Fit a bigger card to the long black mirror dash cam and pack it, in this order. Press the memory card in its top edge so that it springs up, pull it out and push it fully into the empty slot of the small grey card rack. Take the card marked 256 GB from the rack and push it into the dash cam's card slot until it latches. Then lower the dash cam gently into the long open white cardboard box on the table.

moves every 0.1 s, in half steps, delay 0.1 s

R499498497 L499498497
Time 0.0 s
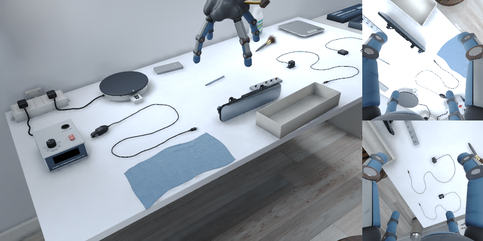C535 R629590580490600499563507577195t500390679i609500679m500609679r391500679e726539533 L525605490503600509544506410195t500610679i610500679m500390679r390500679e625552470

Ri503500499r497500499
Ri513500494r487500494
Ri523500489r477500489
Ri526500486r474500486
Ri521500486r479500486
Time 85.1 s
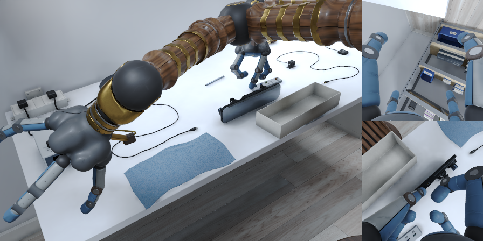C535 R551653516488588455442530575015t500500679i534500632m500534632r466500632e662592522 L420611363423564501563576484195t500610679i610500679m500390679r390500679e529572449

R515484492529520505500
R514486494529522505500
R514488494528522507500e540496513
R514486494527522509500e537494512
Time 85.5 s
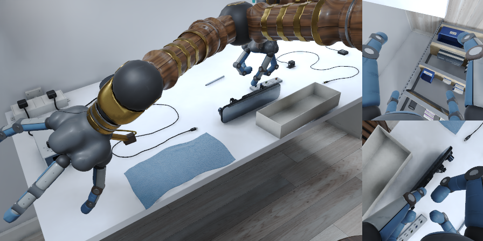C535 R554650516479595478454510588015t500500679i534500632m500534632r466500632e673592526 L420610363423564501563576484195t500610679i610500679m500390679r390500679e529572449

R514488494527522509500e534500508
R515488492526522511500e529504505
R513488491523520512500e525504504
R512488495523518512500
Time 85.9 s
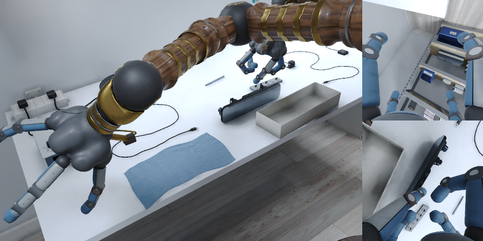C535 R556648515470595502470489595015t500500679i534500632m500534632r466500632e681592527 L420610363423564501563576484195t500610679i610500679m500390679r390500679e529572449

R512494495518516509500
R509496496513512506500
R505496498
R503496499502500501500
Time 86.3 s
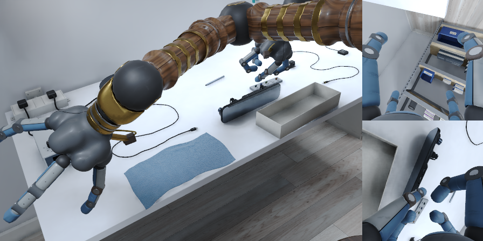C535 R557647515466593514479478595015t500500679i534500632m500534632r466500632e683593527 L420611363423564501563576484195t500610679i610500679m500390679r390500679e529572449

hold
hold
Rt500494503i501500505m500501505r499500505
Rt500468510i512500525m500511525r488500525
Rt500429510i540500544m500540544r460500544
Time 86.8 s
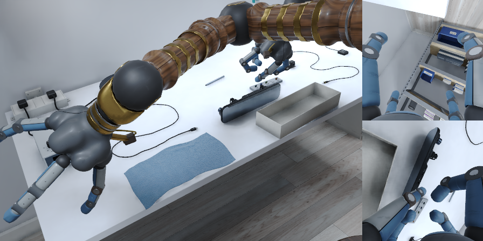C535 R557647515466593514479478595027t500490683i536500641m500537641r464500641e683593527 L420611363423564501563576484195t500610679i610500679m500390679r390500679e529572449

Rt500415502i559500540m500559540r440500540
Rt500424490i557500521m500557521r443500521
hold
Rt500481492i519499498m500519498r481500498
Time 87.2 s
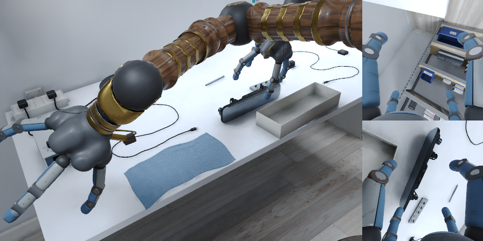C535 R557647515466593514479478595185t500395682i601501681m500600680r400500681e683593527 L420611363423564501563576484195t500610679i610500679m500390679r390500679e529572449

hold
Rt500497499m500506499
Rt500501500i498500500m500497501r502500500
Rt500510503i493500502m500493502r507500502
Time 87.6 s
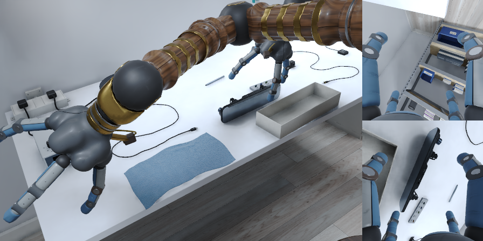C535 R557647515466593514479478595195t500390679i608500679m500609679r392500679e683593527 L420611363423564501563576484195t500610679i610500679m500390679r390500679e529572449

Rt500510503i493500502m500493502r507500502
Rt500510503i493500502m500493502r507500502
Rt500510503i493500502m500493502r507500502
Rt500510503i493500502m500493502r507500502
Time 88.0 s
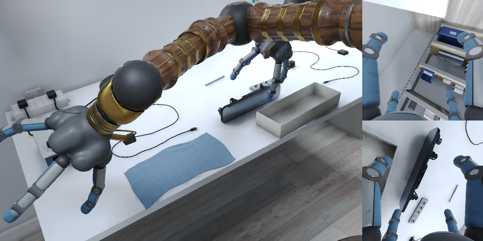C535 R557647515466593514479478595177t500403683i600500682m500600682r400500682e683593527 L420611363423564501563576484195t500610679i610500679m500390679r390500679e529572449

Rt500510503i493500502m500493502r507500502
Rt500511502i493500501m500493501r507500501
Rt500511502i493500502m500493502r507500502
Rt500511501i493500501m500493501r507500501
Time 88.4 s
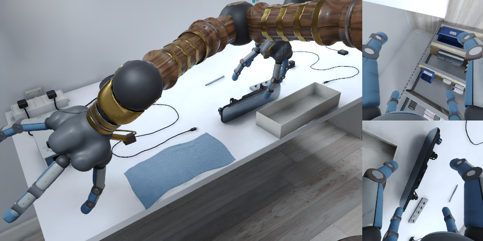C535 R557647515466593514479478595155t500417686i591500683m500591683r409500683e683593527 L420611363423564501563576484195t500610679i610500679m500390679r390500679e529572449

Rt500511501i493500501m500493501r507500501
Rt500511501i493500501m500493501r507500501
Rt500511501i493500501m500493501r507500501
R503500499497502501500t500483493i515500494m500515494r485500494
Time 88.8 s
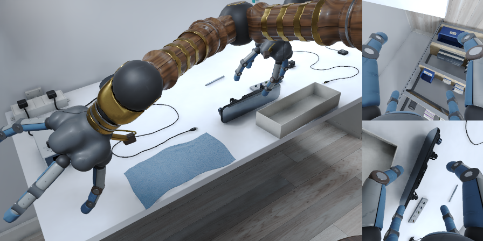C535 R557647515466593514479478595133t500431687i583500685m500583685r417500685e683593527 L420611363423564501563576484195t500610679i610500679m500390679r390500679e529572449

R502502501491508500500t500482491i511500494m500511494r489500494
R499504502485512499500t500490493i506500495m500506495r494500495
R499506502479516498500t500507497i495500498m500495498r505500498
R499508502476520499500t500514499i490500499m500490499r510500499
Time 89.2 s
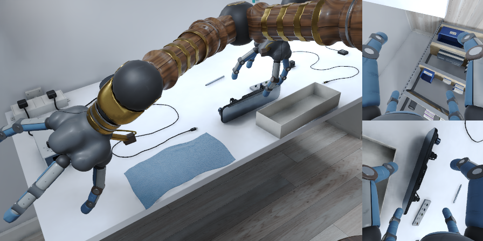C535 R557648515467594507487489599152t500418679i590500679m500591679r409500679e682596526 L420611363423564501563576484195t500610679i610500679m500390679r390500679e529572449

R498508504474522498500t500510500i489500500m500489500r511500500e493516492
R496508504472522497500t500502500i488500500m500488500r512500500e490512493
R496510503473522496500t500498500i488500500m500488500r512500500
R497512501475522496500t500499500i488500500m500488500r512500500
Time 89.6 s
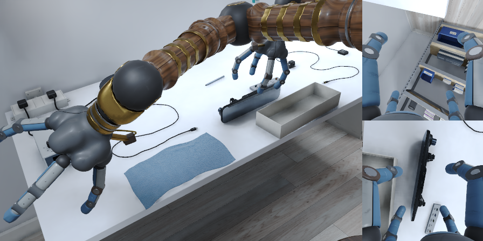C535 R556650516469595492504509599131t500426679i577500679m500577679r423500679e680599524 L420610363423564501563576484195t500610679i610500679m500390679r390500679e529572449

R496518500476522495500t500503500i488500500m500488500r512500500
R494526499479518494500t500506500i488500500m500488500r512500500
R489540495487510496500t500510500i488500500m500488500r512500500
R488546492496504500500t500512500i488500500m500488500r512500500
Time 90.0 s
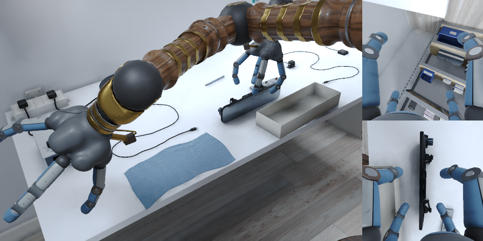C535 R553657515472594481518524595111t500432679i562500679m500562679r438500679e677604521 L420611363423564501563576484195t500610679i610500679m500390679r390500679e529572449

R489542490t500512500i488500500m500488500r512500500e487514489
R493532492t500512500i488500500m500488500r512500500
R494526495t500513500i488500500m500488500r512500500
R496522494t500513500i487500500m500488500r512500500
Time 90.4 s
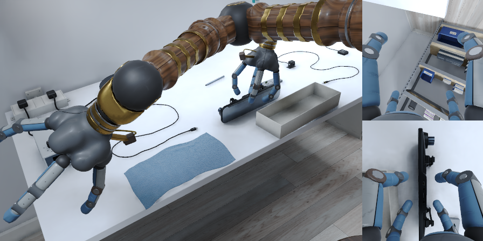C535 R551665513471594481518524595081t500448679i548500679m500548679r452500679e675607519 L420610363423564501563576484195t500610679i610500679m500390679r390500679e529572449

R500512496t500513500i487500500m500488500r513500500
R501502498t500513500i494500500m500494500r506500500
Rt500506500i494500500m500494500r506500500
Rt500501499i498500499m500498499r502500499
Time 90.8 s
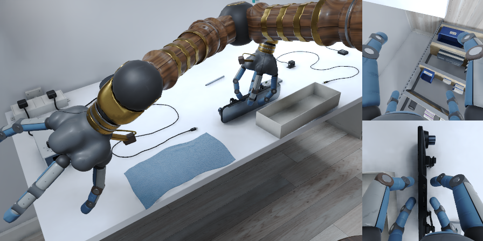C535 R550667513471594482518524595055t500463679i537500679m500538679r462500679e675608518 L420610363423564501563576484195t500610679i610500679m500390679r390500679e529572449

Rt500502500i498500500m500498500r502500500
Rt500505500i494500500m500495500r506500500
Ri495500500r505500500
Rt500505500i494500500m500495500r506500500
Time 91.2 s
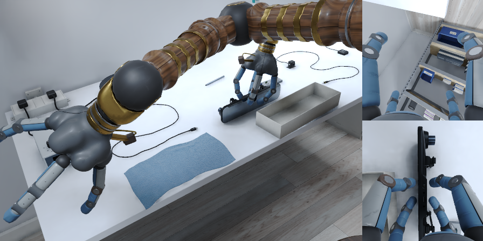C535 R550667513471594482518524595047t500467679i532500679m500533679r467500679e675608518 L420611363423564501563576484195t500610679i610500679m500390679r390500679e529572449

Rt500505500i494500500m500494500r506500500
Rt500505500i495500500m500495500r505500500
Rt500505500i494500500m500494500r506500500
Rt500505500i494500500m500494500r506500500
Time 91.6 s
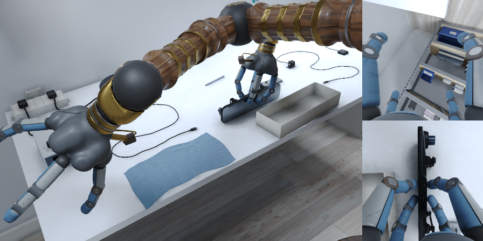C535 R550667513471594482518524595035t500473679i526500679m500527679r473500679e675608518 L420611363423564501563576484195t500610679i610500679m500390679r390500679e529572449

Rt500505500i497500500m500494500r503500500
Rt500502499i497500499m500498499r503500499
Rt500507496i487500494m500489494r512500494
Rt500514492i478500488m499480488r522500488
Rt500518490i472499483m499474485r527501484
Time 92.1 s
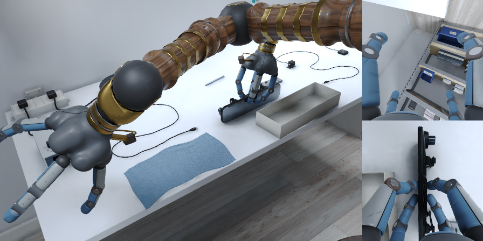C535 R550667513471594481518524595028t500476679i523501679m501523678r477499679e675608518 L420611363423564501563576484195t500610679i610500679m500390679r390500679e529572449

Ri475497484m498477486
Ri476495485m497478487r522505486
Ri477493486m496479488r522506487
hold
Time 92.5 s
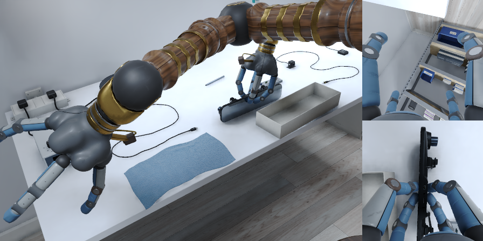C535 R550667513471594482518524595023t500478677i520504678m503520677r480497677e675608518 L420611363423564501563576484195t500610679i610500679m500390679r390500679e529572449

Ri477492486m495480488r522507487
hold
Ri477491486r522508487
hold
R503494499i477490486m494479488r521509487
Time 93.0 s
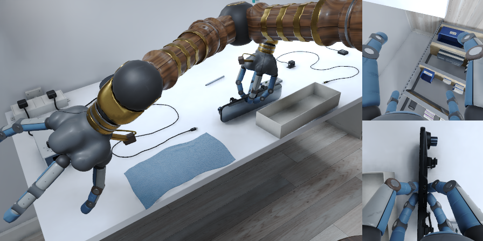C535 R550667513471594482518524595023t500478677i521503678m503520677r480497677e675608518 L420611363423564501563576484195t500610679i610500679m500390679r390500679e529572449

hold
R503494499i477488486r522510487
hold
hold
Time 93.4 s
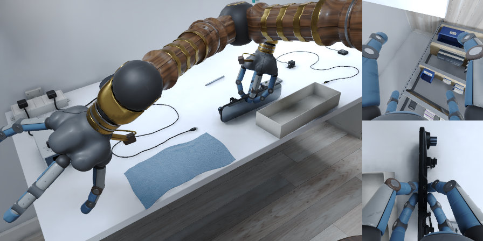C535 R550667513471594482518524595023t500478678i521503678m503520677r480497677e675608518 L420611363423564501563576484195t500610679i610500679m500390679r390500679e529572449

R503472499i477487485m493480488r521511487
R503444499e493474514
R505420498e493464519
R513408497i476486485m492480488r521512487e499462520
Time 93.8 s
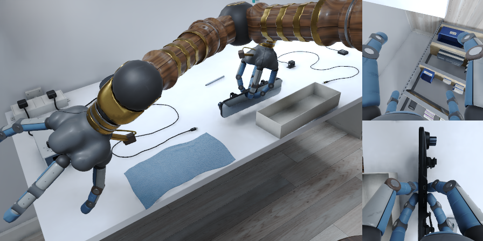C535 R551657513471594482518524595023t500478678i521503678m503520677r480498677e675603521 L420611363423564501563576484195t500610679i610500679m500390679r390500679e529572449

R538422486e521478517
R566448475500498500500t501516491i476485485m491480488e547498512
R586476467498496499500e565516503
R594494464t501515491i476484485r521513487e573526496
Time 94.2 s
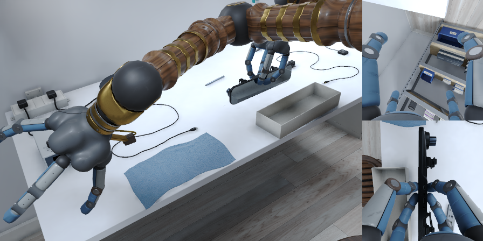C535 R563645508471594482517524596023t500478678i521503678m503521677r480498677e685602523 L420610363423564501563576484195t500610679i610500679m500390679r390500679e529572449

R594502464498496499500e576528491
R592502463e576528486
R591500465498496499500e572524485
R586502467t501516491m489480488r521514487e568520485
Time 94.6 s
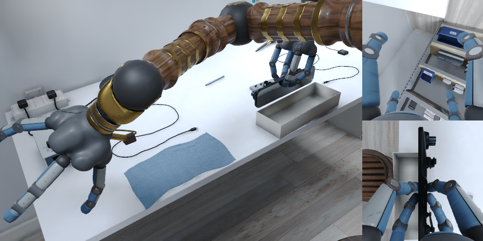C535 R583645500471594481514524596023t500478677i521502678m503520677r480498677e703609520 L420611363424564501563576484195t500610679i610500679m500390679r390500679e529572449

R566500475
R545500482499498497500
R522500491t501516491r521515487
hold
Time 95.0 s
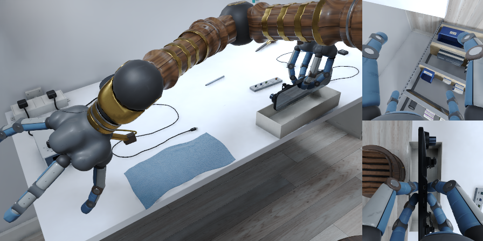C535 R593646496472594481513524596023t500478677i521502678m503521677r480498677e712611518 L421610363423564501563576484195t500610679i610500679m500390679r390500679e529572449

R503498499
hold
Rt501516491m488480488
hold
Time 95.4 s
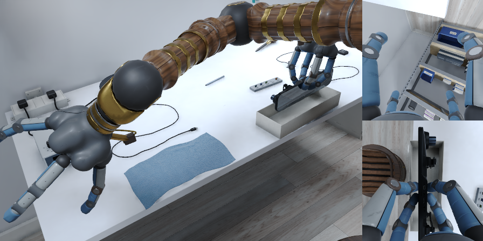C535 R593646496472594480514524596023t500478677i521502678m502521677r480498677e711611518 L420610363423564501563576484195t500610679i610500679m500390679r390500679e529572449

hold
hold
R503498499
R501500498t501516491m487480488r522515486
Rt501516491
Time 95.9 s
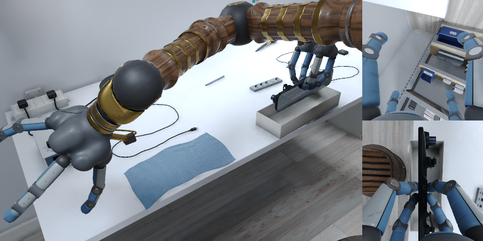C535 R593646496472594480514524596023t500478677i521502678m502521677r480498677e711611518 L420610363423564501563576484195t500610679i610500679m500390679r390500679e529572449

Rt501516491m486480488
Rt501516491
Rt501516491
R503506504t501516491
R501524507t501516491m486480488
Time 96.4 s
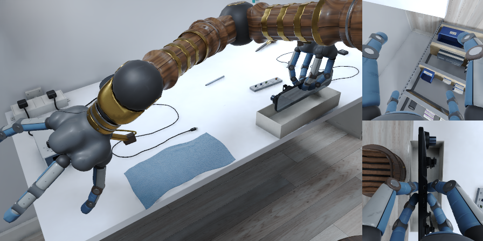C535 R593647496472594480513524596023t500478677i521502678m502521677r479498677e712612517 L420610363423564501563576484195t500610679i610500679m500390679r390500679e529572449

R500538504499498502500t502516491
R502544501t502516491i477484485m485480488
R503546499t502516491e506514487
R503542499t502516491
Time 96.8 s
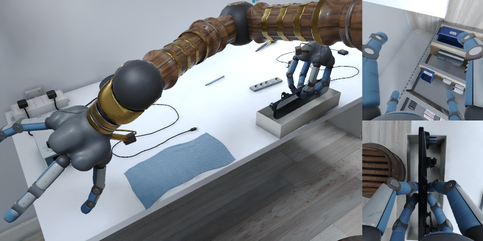C535 R592657497472594479512525596023t500478677i521502678m502521677r479498677e713616514 L420610363423564501563576484195t500610679i610500679m500390679r390500679e529572449

R503534499t502516491
R503522499t502516491
R503510499t502516491
R503506499t502516491
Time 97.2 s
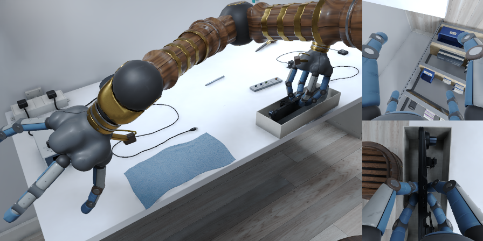C535 R592664497472594480512525596023t500478677i521502678m502521677r479498677e714618512 L420610363423564501563576484195t500610679i610500679m500390679r390500679e529572449

R503506499t502516491
R503506499t502516491
R503504499t502516491
Rt502516491
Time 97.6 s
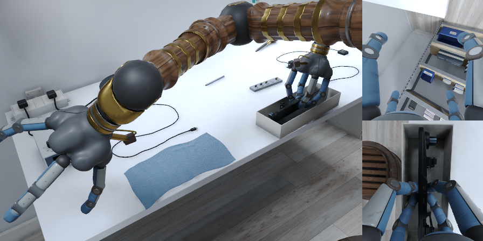C535 R592666497472594480512525596023t500478677i521502678m502521677r479498677e715619511 L420610363423564501563576484195t500610679i610500679m500390679r390500679e529572449

Rt502516491
Rt502516491
Rt502516490
Rt502516490
Rt502516491
Rt502516491m485479487
R503498499t502516491
Rt502516491
R503498499t502516491
R502498501t502516491i476484485
Rt502516491
Rt502516491
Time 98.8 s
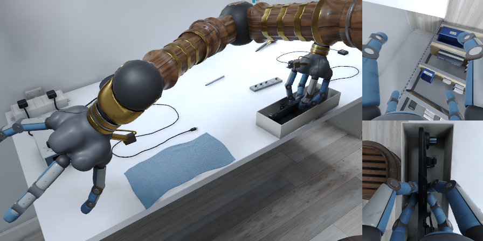C535 R592666497472594480512525596023t500478677i521502678m502521677r479498677e715619511 L420610363423564501563576484195t500610679i610500679m500390679r390500679e529572449

Rt502516491
Rt502516491
Rt502516491
Rt502516491
R501500498t501508495i487495493m496489494r511504494
Rt500501500i499500500m500499500r501500500
Rt500499500i501500500m500501500r499500500
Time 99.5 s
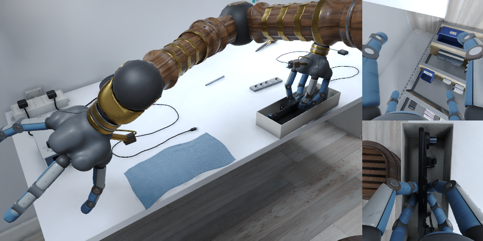C535 R592666497472594480512524596024t500477678i521503678m503521677r479497678e714619511 L420610363423564501563576484195t500610679i610500679m500390679r390500679e529572449

Rt500499500i502499500m499502500r498501500
Rt500498500m499502500r498501500
Rt500497500i502499500m499503500r497501500
Rt500496500i504498500m498504500r496502500
R503500499t500497499m499503500
Rt500499500i502499500r498501500
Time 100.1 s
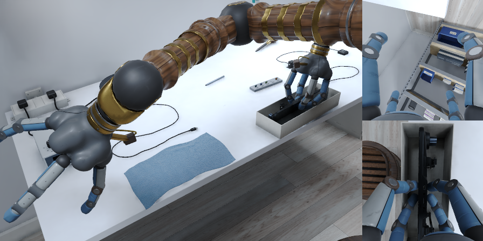C535 R592666497472594480512525596033t500472678i525502678m502525677r475498678e715620511 L420610363423564501563576484195t500610679i610500679m500390679r390500679e529572449

Rt500501500i503500500m500502500r498500500
Rt500500501i503499501m499502501r498501501
Rt500499501m499502501r497501501
Rm499502501
Ri501499500m499502501
hold
Rt500499500r499501500
hold
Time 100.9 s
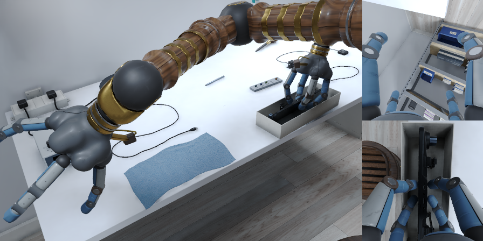C535 R592666497472594480512525596039t500471679i529500679m500529679r470500679e715620511 L420610363423564501563576484195t500610679i610500679m500390679r390500679e529572449

hold
R501476498
R501450498502500501500e490478520
R503430499507502504500e495470524
R500420500511502510500e501474521
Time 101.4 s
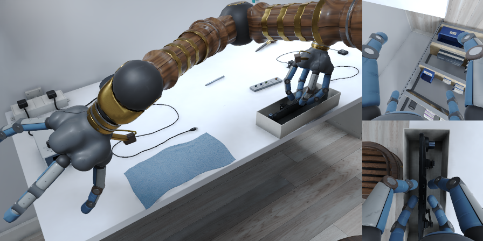C535 R592657497471594482513522597039t500470679i529500679m500530679r470500679e714616514 L420610363423564501563576484195t500610679i610500679m500390679r390500679e529572449

R498426499517504515500e511484510
R497438501522506520500e518494500
R498450499522506522500e523502494
R498456499522504522500
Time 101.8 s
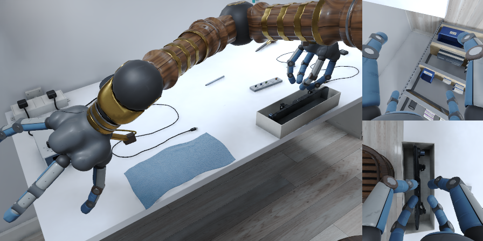C535 R591643498458591498514509599039t500470679i530500679m500530679r470500679e718614515 L420610363423564501563576484195t500610679i610500679m500390679r390500679e529572449

R497460501522504522500
R497462501522506522500
R497464501524506523500
R497466501524506523500e521512484
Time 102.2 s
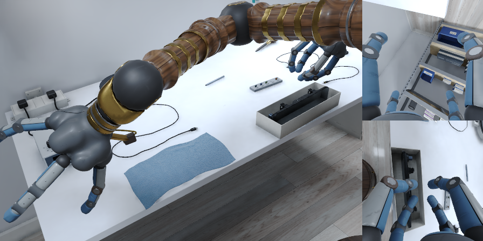C535 R589634499444581515518494598040t500470679i530500679m500530679r470500679e723617511 L420610363423564501563576484195t500610679i610500679m500390679r390500679e529572449

R498466499522506522500
R500468500520504519500
R498476499515504514500
R498484499511502510500
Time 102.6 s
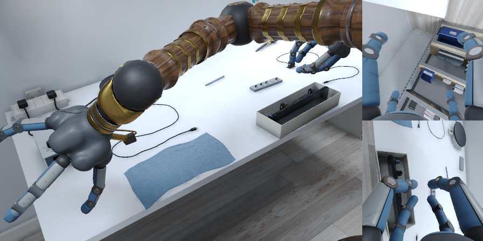C535 R588627500434569528523483596040t500470679i530500679m500530679r470500679e726620508 L420610363423564501563576484195t500610679i610500679m500390679r390500679e529572449

R500492500506502505500
hold
R503498499
hold
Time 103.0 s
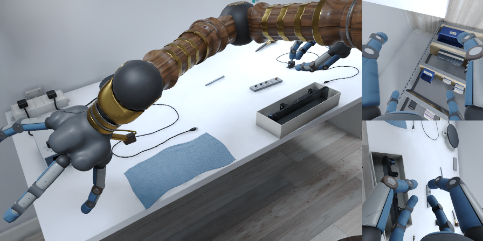C535 R588626500433567531524481595040t500470679i530500679m500530679r470500679e726621507 L420610363423564501563576484195t500610679i610500679m500390679r390500679e529572449

hold
hold
hold
hold
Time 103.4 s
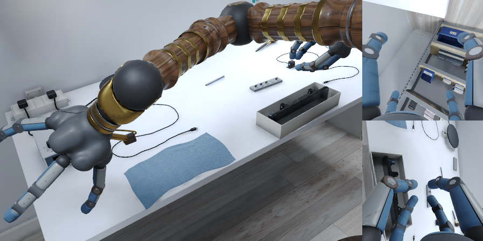C535 R588626500433567531524481595040t500470679i530500679m500530679r470500679e726621507 L420610363423564501563576484195t500610679i610500679m500390679r390500679e530573449

hold
hold
hold
hold
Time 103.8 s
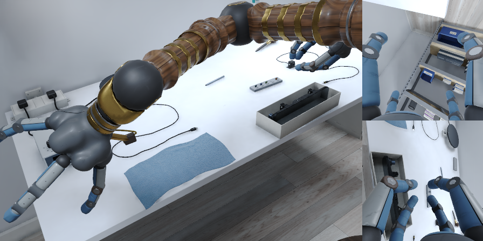C535 R588626500433567531524481595040t500470679i530500679m500530679r470500679e726621507 L420610363423564501563576484195t500610679i610500679m500390679r390500679e530573449

done
